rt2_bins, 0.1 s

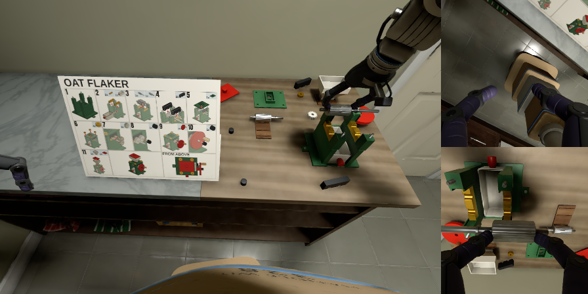R 461 -385 203, 25 -4 -97, 17 99 1, 52, tips 0 -36 145, 0 33 146. L 271 334 256, 0 0 -100, 47 -89 0, 45, tips 0 31 146, 0 -31 146. Base. Camera 90 -10 574, 59 -7 -80, -13 -99 0

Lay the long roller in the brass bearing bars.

0 122 116 119 128 128 128 179 128 128 128 128 128 128 128 128 128 128 128 128 162 128 128 128 128 128 128 128 128 128
